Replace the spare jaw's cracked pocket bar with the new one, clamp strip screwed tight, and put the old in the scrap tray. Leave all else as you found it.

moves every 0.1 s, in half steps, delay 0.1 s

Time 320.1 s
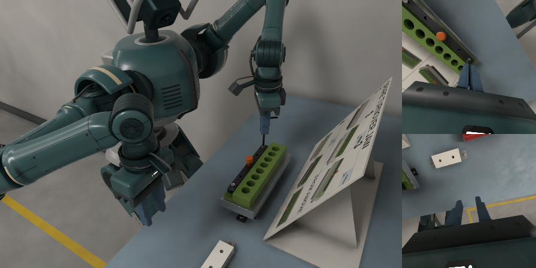C534 R471613348500600500445500417030e399582344 L536615420500600500514500599005e552532487

L500502500500608503500e532532506
L500502500500610503500
L500502500500612503500
L500502500499614504500
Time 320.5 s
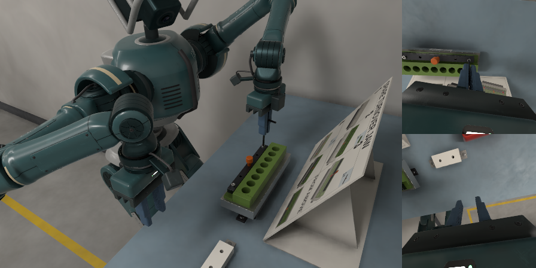C534 R471613348500600500445500417030e399582344 L536615420500600500588500547005e559539488

L501502498499612504500e524532502
L500502500500612503500
L498502499499614502500
L498502499499614502500
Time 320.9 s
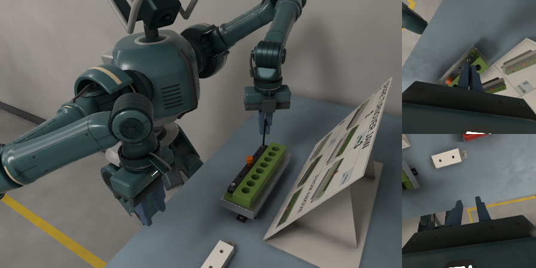C534 R471613348500600500445500417030e399582344 L536615420500600500597500476005e563546488

L498502499499614504500e516528500
L500502497499612504500
L498502499500612503500
L498502499500612503500
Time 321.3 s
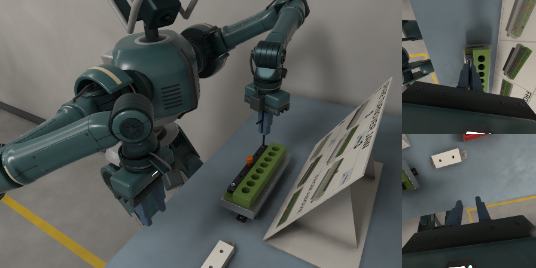C534 R471613348500600499445500417030e399582344 L536615420501600500536500407005e567552488

L498502499499612504500e510524501
L498502499499612504500
L498502499500614503500
L498502499500614503500
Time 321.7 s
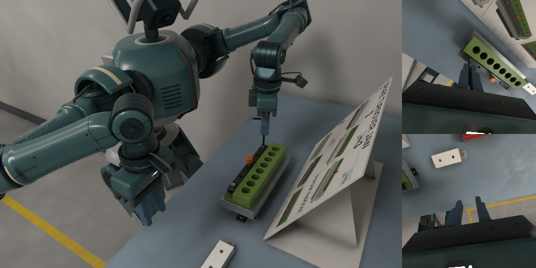C534 R471613348500600499445500417030e399582344 L536615420501600500463500407005e569558488

L498502499500612503500e507520498
L498500499500606503500
L498494499500566503500
L500486500499516502500
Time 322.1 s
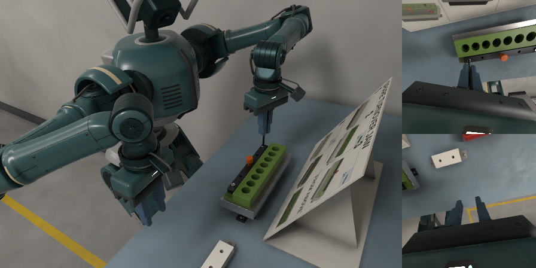C534 R471613348500600499445500417030e399582344 L536615420500600500412500453005e570562487

L500488500498456499500
L500496500501410498500
L500500500501392498500e492476501
L500500500500388497500
